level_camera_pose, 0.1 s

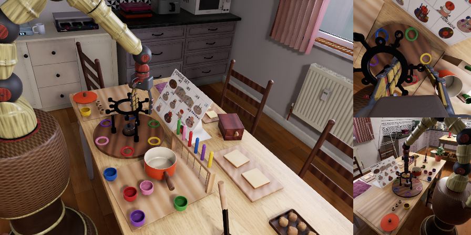R -114 733 1107, 1 100 0, 91 -1 -42, 73. Base. Camera 927, 4 57 82, 100 -7 0
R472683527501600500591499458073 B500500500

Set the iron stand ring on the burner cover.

R473685523500600500590500457064
